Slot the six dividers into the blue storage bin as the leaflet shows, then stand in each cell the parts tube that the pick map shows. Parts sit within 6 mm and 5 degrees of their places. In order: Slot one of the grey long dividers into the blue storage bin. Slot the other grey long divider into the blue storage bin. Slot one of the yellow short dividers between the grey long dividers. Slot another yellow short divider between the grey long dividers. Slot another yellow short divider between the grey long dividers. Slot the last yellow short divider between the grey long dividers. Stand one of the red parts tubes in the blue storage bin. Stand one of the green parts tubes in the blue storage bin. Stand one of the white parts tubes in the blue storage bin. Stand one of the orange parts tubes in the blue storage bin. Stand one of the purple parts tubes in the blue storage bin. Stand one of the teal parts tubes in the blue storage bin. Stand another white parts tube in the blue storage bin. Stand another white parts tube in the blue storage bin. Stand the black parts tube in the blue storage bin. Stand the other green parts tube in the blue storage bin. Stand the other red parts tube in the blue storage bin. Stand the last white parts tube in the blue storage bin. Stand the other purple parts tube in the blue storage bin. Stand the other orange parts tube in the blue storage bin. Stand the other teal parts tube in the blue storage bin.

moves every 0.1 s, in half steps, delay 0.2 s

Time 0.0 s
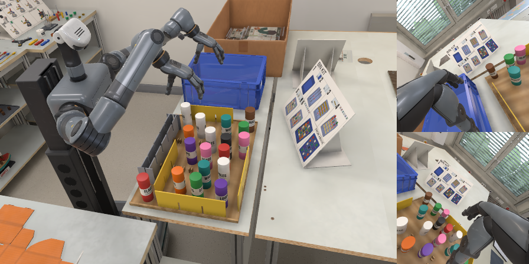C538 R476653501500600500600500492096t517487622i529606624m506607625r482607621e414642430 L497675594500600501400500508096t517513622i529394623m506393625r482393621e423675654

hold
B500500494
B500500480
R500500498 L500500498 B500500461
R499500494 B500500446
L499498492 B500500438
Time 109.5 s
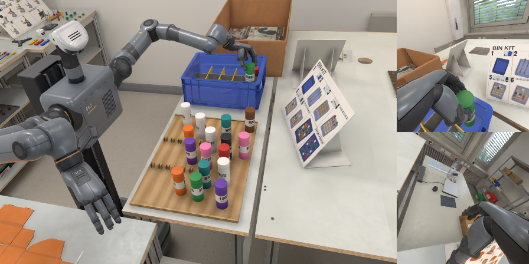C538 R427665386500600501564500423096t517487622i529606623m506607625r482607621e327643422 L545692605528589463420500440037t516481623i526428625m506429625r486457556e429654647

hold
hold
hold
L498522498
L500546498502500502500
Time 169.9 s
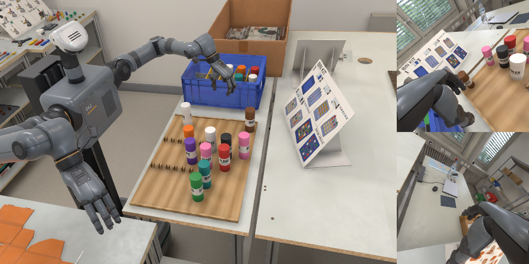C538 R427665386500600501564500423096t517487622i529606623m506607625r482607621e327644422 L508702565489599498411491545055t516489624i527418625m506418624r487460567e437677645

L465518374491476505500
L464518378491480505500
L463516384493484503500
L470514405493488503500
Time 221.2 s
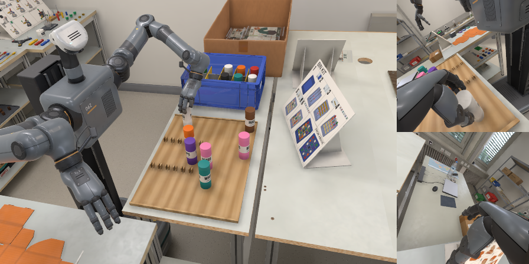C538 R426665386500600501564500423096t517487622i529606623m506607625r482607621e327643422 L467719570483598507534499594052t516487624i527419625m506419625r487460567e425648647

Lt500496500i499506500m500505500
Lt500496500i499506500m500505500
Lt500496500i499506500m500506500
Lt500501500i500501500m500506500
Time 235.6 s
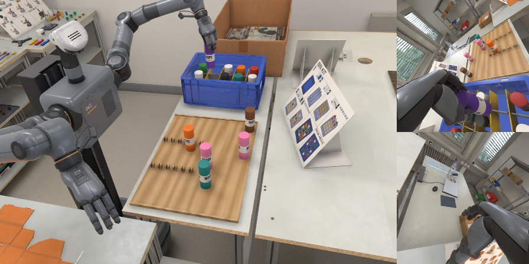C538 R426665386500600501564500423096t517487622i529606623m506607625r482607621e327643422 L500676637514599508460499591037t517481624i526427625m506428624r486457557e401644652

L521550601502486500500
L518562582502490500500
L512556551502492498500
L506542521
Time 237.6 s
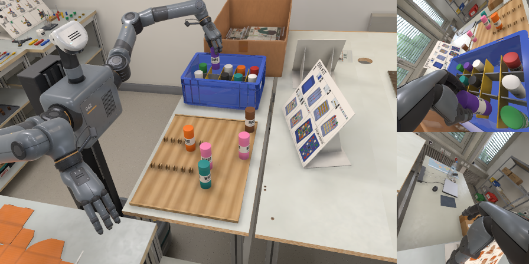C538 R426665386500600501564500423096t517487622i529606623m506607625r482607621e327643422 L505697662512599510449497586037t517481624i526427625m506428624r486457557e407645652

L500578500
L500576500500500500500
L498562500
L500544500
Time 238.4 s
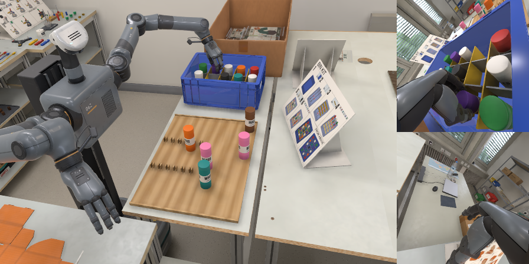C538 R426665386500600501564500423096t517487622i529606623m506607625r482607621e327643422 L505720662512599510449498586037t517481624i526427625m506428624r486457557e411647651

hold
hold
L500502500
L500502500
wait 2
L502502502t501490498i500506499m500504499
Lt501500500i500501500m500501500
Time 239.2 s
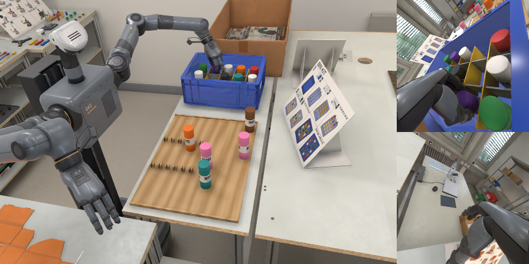C538 R426665386500600501564500423096t517487622i529606623m506607625r482607621e327643422 L505720662512599510449498586037t517481624i526427625m506428624r486457557e411647651

L500502500t500501500i500499500m500499500
Lt500501500i500498500m500498500
Lt500501500i500498500m500497500
Lt500502500i500497500m500497500
Lt500507500i501492500m500492500r500501504
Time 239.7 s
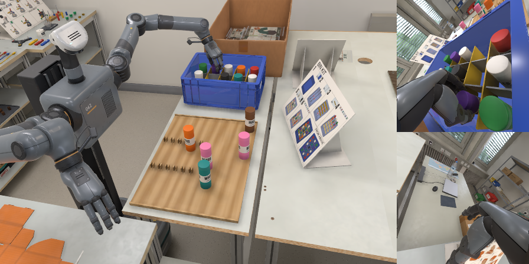C538 R426665386500600501564500423096t517487622i529606623m506607625r482607621e327643422 L505720662512599510449498586042t517484624i526425625m506426625r486457557e411647651

Lt500505500i501493500r500501505
Lt500503500i500496500r500501505
Lm500499500r500501505
L500488500r500501505
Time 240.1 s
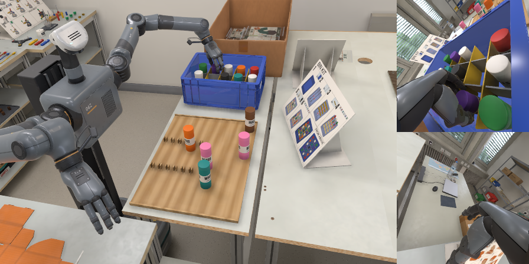C538 R426665386500600501564500423096t517487622i529606623m506607625r482607621e327643422 L505720662512599510449498586054t517489624i527418625m506418625r487458561e411647651

L500464500
L497434495
L494406487498502502500
L489400460496506501500
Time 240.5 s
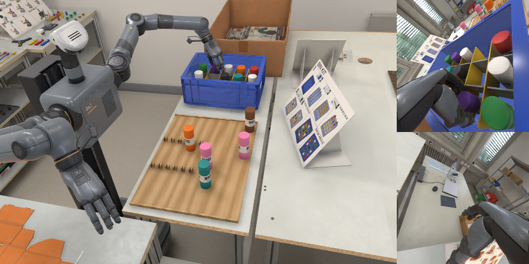C538 R426665386500600501564500423096t517487622i529606623m506607625r482607621e327643422 L505717662512599510449498586055t517489624i527418625m506418625r487459566e410647651

L481414424495512503500
L475440396495516505500e469498503
L472462381493520507500e477504504
L471482375491522507500
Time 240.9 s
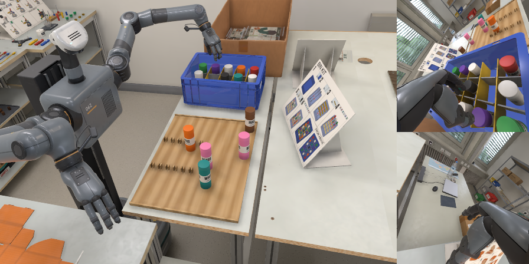C538 R426665386500600501564500423096t517487622i529606623m506607625r482607621e327643422 L502696650511599507454498589055t517489624i527418625m506418625r487459566e402645652

L471496373490522509500
L471506371492522509500
L471512371492524509500
L472516369492524509500
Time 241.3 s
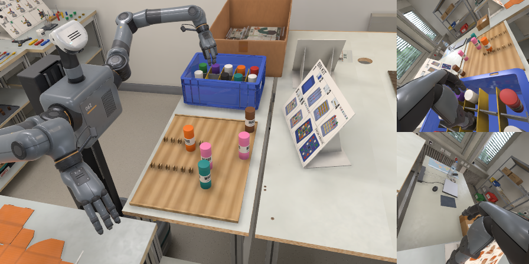C538 R426665386500600501564500423096t517487622i529606623m506607625r482607621e327643422 L495692623506600501468501595055t517489624i527418625m506418625r487459566e400645652

L473520372492522509500
L473522374494522509500
L473522376494522509500
L471524373494522509500
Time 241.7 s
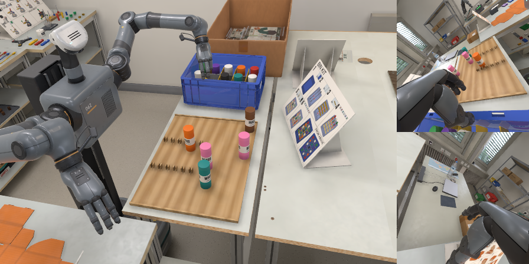C538 R426665386500600501564500423096t517487622i529606623m506607625r482607621e327643422 L488696595499600496485504599055t517489624i527418625m506418625r487459566e407645651

L471524371494522509500
L473524374496522510500
L473524374496522510500
L473524374496520510500
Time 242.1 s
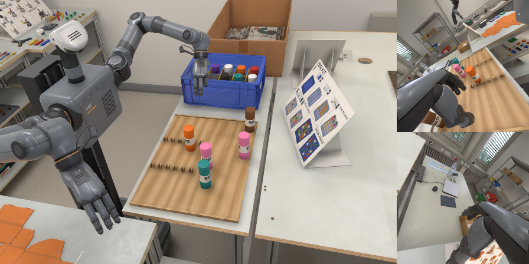C538 R426665386500600501564500423096t517487622i529606623m506607625r482607621e327643422 L481701568491599494501506600055t517489624i527418625m506418625r487459566e423646648

L471524373497520508500e590514450
L473522384497516506500
L480518405497510504500
L485512433498506502500
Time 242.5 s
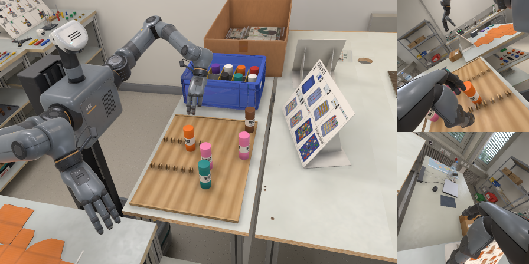C538 R426665386500600501564500423096t517487622i529606623m506607625r482607621e327643422 L475706544484599494515508599055t517489624i527418625m506418625r487459566e437649640

L491506460
L497504481498500500500
L499502494
R502500500 L500500498500500500500
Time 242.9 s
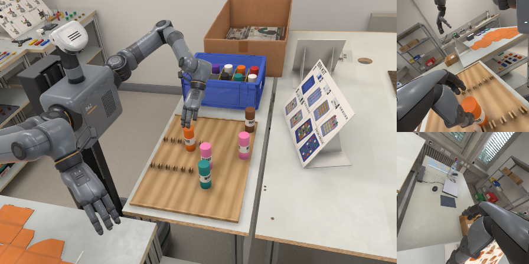C538 R426665386500600501564500423096t517487622i529606623m506607625r482607621e327643422 L471709527481598494520509598055t517489624i527418625m506418625r487459566e449651631

R500500500 L500500498
hold
hold
hold
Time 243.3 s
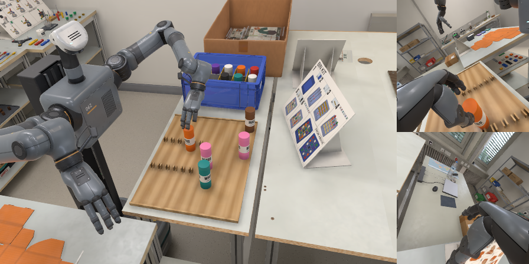C538 R426665386500600501564500423096t517487622i529606623m506607625r482607621e327643422 L471709527481598494520510597055t517489624i527418625m506418625r487459566e449651631

L500512500
L500526500500502500500
L500536500
L502538500
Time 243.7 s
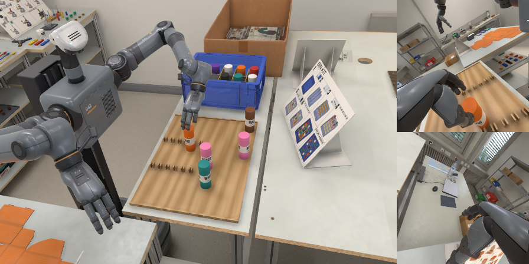C538 R426665386500600501564500423096t517487622i529606623m506607625r482607621e327643422 L471712527481598494521510597055t517489624i527418625m506418625r487459566e449652631

L500534500
L500526500e505502495
L500514500
L500504500
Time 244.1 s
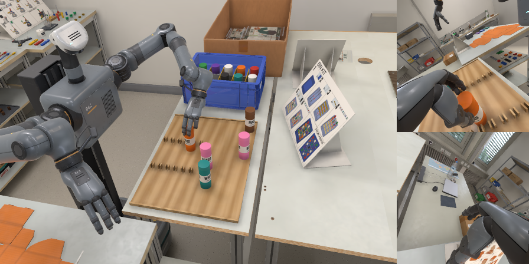C538 R426665386500600501564500423096t517487622i529606623m506607625r482607621e327643422 L471719527481598494521510597055t517489624i527418625m506418625r487459566e451654630

hold
hold
Lt500497500i500503500m500503500
Lt500495500i500505500m500505500
Lt500495500m500505500
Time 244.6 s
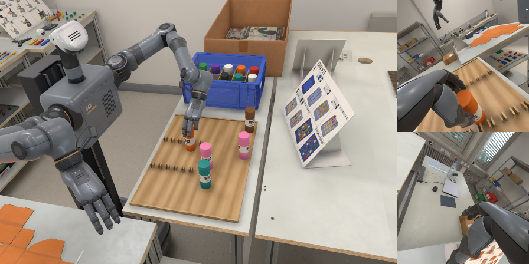C538 R426665386500600501564500423096t517487622i529606623m506607625r482607621e327643422 L471719527481598494521510597055t517489624i527418625m506418625r487459566e451654630

Lt500496500i500505500m500505500
Lt500496500i499506500m500505500
Lt500496500i499506500m500505500
Lt500501500i500502500m500505500
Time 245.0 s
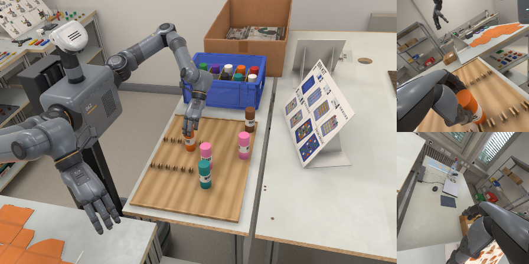C538 R426665386500600501564500423096t517487622i529606623m506607625r482607621e327643422 L471719527481598494521510597043t517484624i526424625m506424625r487459566e451654630

Lm500505500
Lt501494499i500504499m500501499
Lt501485498i499508498m500503498r500500498
L500496502t501483497i499508498m500504498r500500497
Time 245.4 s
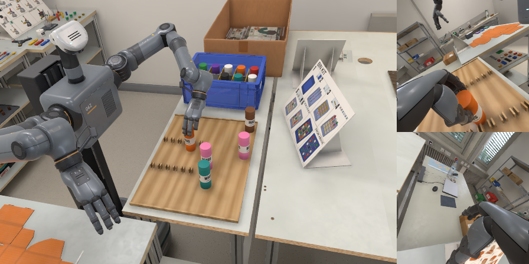C538 R426665386500600501564500423096t517487622i529606623m506607625r482607621e327643422 L471719527481598494521510597041t516485624i526427625m506429625r487459566e451654630

L498476500t501485498m500505499
L500450502t502485498i499509499m500506499r500500497
L503424519500496502500r500500497
L506406538500492502500t502485497
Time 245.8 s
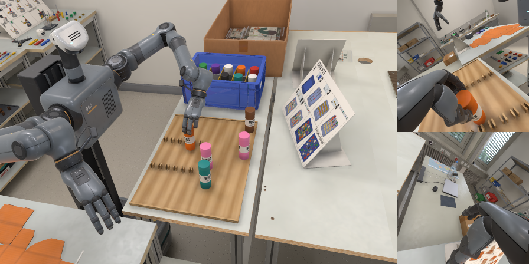C538 R426665386500600501564500423096t517487622i529606623m506607625r482607621e327643422 L471714527481598494521510597038t516482623i526427625m506429624r487459563e450653631

L511406565500486500500t502483497i499510498m500507498r500500497
L517418588500480500500t502481496i499511497
L521432603500476502500t502480496i499512497m500508497r500499497
L522442607500474502500
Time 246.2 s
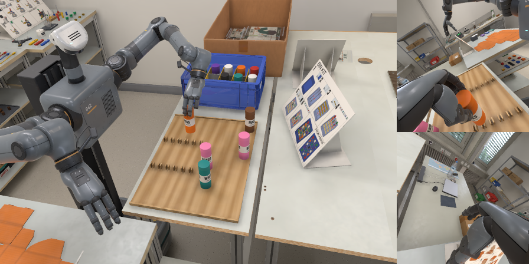C538 R426665386500600501564501423096t517487622i529606623m506607625r482607621e327643422 L474697537482598493513510599037t516482624i526428625m506429625r487459560e442649636

L523450612500474502500r500499498
L525456614502472502500r500499499
L527462616502472500500
L526464620502472500500
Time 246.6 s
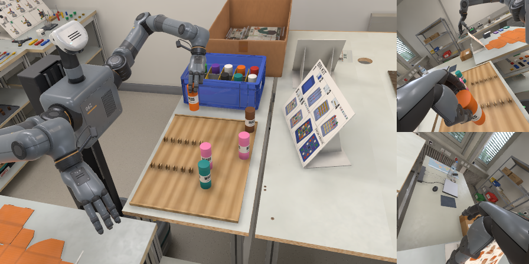C538 R426665386500600501564501423096t517487622i529606623m506607625r482607621e327643422 L480684563483598489490510599037t516482623i526428625m506429624r487458557e420645648

L526468620500472502500e445506515
L526470620500472502500
L528476620502472500500
L526482620502472500500
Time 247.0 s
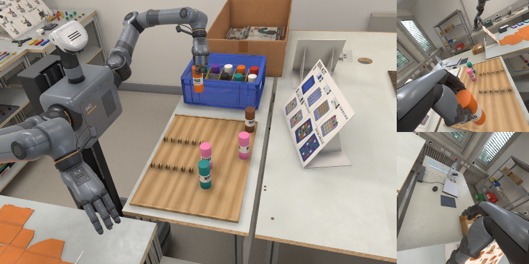C538 R426665386500600501564500423096t517487622i529606623m506607625r482607621e327643422 L486677588486598485469510595037t516482623i526428625m506429624r486457557e407646651

L526494620502474500500
L525512614502478500500
L519550580502486500500
L513582545502492500500
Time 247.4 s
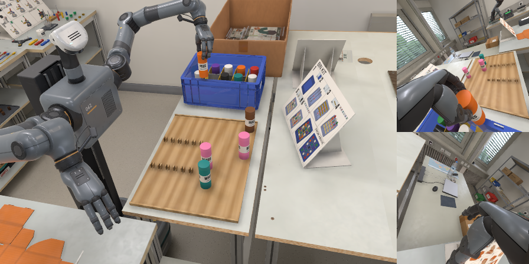C538 R426665386500600501564500423096t517487622i529606623m506607625r482607621e327643422 L491675611488598484453509588037t516482623i526428625m506429624r486457557e402645652

L507580517
L504560503
L500534498
L498516498
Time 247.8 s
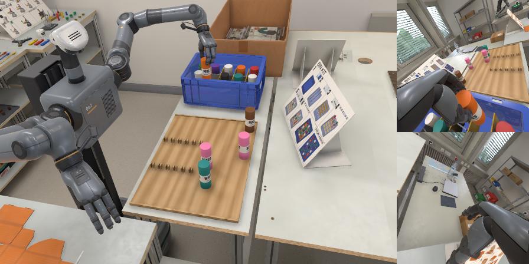C538 R427665386500600501564500423096t517487622i529606623m506607625r482607621e327643422 L494690620489598483449509585037t516482623i526428625m506429624r486457557e401645652

hold
hold
hold
L500522500502500500500t503479496
L500546500504500503500
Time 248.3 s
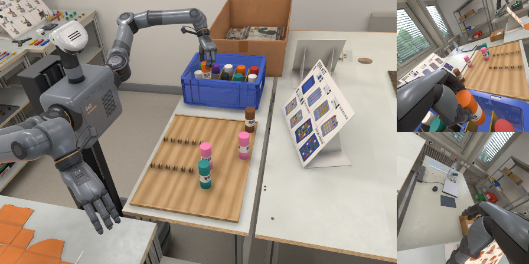C538 R426665386500600501564500423096t517487622i529606623m506607625r482607621e327643422 L493693620489598483449509585037t516482623i526428625m506429624r486457557e401645652

L500564500504500503500
L500574502
L500580502
L500576500
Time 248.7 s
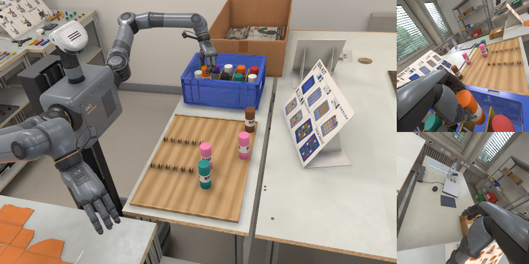C538 R426665386500600501564500423096t517487622i529606623m506607625r482607621e327643422 L493704620487598485449506586037t516482624i526428625m506429624r486457557e403645652

L500562500
L500546500
L500524500
hold
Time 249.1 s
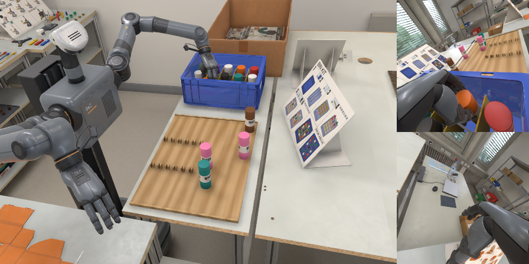C538 R426665386500600501564500423096t517487622i529606623m506607625r482607621e327643422 L493719620487598485449507586037t516482624i526428625m506430624r486457557e406646652

hold
hold
Lt502484497i499508498m500505498
Lt501495500i500503500m500502500
Lt500501500i500499500m500499500
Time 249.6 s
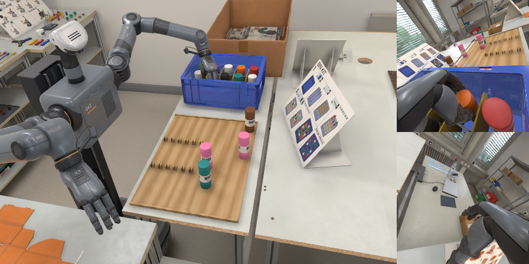C538 R426665386500600501564500423096t517487622i529606623m506607625r482607621e327643422 L493720620488598485449507586039t517483624i526427625m506428624r486457557e407646652

Lt500501500i500499500m500499500
Lt500502500i500499500m500498500
Lt500502500i500498500m500498500
Lt500505500i501494500m500493500r500501502
Lt500504500i501494500r500501505
Lt500501500r500501505
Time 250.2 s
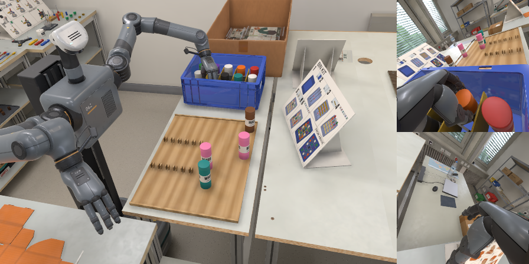C538 R426665386500600501564500423096t517487622i529606623m506607625r482607621e327643422 L493721620488598485449507586045t516486624i526423625m506425624r487458557e407646652

Li500499500r500501506
L500496500r500501505
L500476500
L498448500r500500502
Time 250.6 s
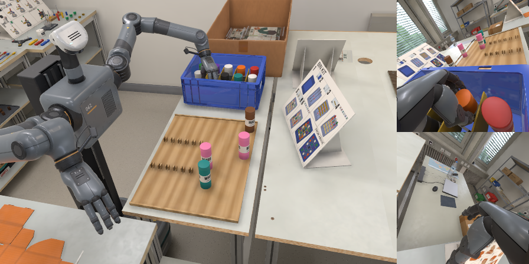C538 R426665386500600501564500423096t517487622i529606623m506607625r482607621e327643422 L493721620488598485449507586051t516487624i527420625m506420624r487459564e407646652

L499416496e477502504
L499398484
L500416443500500498500
L503448399502502498500
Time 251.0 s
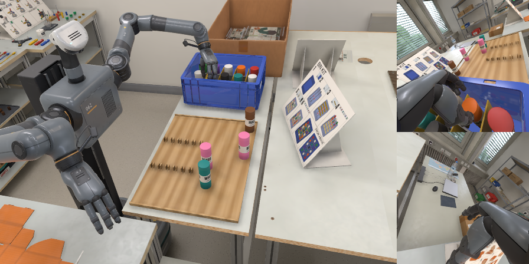C538 R426665386500600501564500423096t517487622i529606623m506607625r482607621e327643422 L493707619488598485449507586051t516487624i527420625m506420624r487460566e403646652

L508472371502502498500
L507488365502500498500
L505500365502500498500
L503504367503502496500
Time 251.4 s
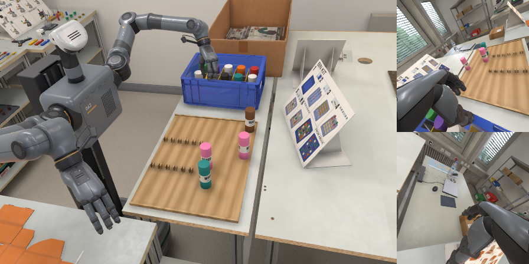C538 R426665386500600501564500423096t517487622i529606623m506607625r482607621e327643422 L494697594490599488449505586051t516487624i527420625m506420624r487459566e406645652

L503508367503502496500
L503512367505500497500
L501514366505500497500
L499516366503502494500
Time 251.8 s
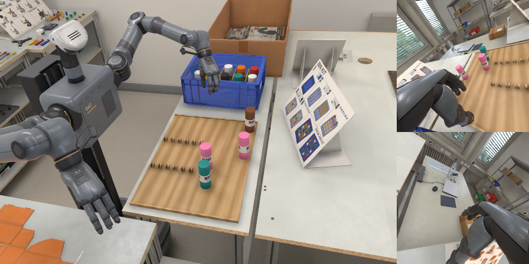C538 R426665386500600501564500423096t517487622i529606623m506607625r482607621e327643422 L494698565491599491450503587051t516487624i527420625m506420624r487459566e420646648

L496516367503502494500
L494516367503500496500e595518441
L495518365503500496500
L493518365503500494500
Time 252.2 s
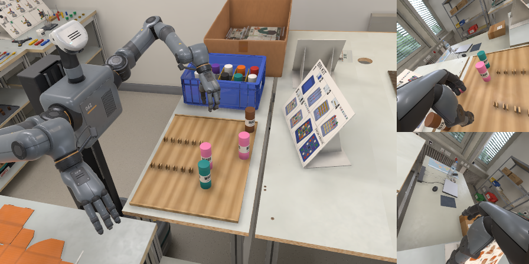C538 R426665386500600501564500423096t517487622i529606623m506607625r482607621e327643422 L493701536494600494451502587051t516487624i527420625m506420624r487459566e440650639

L490518366505500495500
L490518368505500495500e575514397
L488518368503502494500
L488518370503502494500
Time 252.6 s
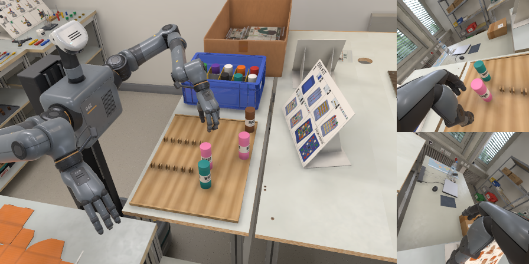C538 R426665386500600501564500423096t517487622i529606623m506607625r482607621e327643422 L491705507497600498452501588051t516487624i527420625m506420624r487459566e459654618

L487518374
L487516384503500496500
L491514411e513502411
L494508438
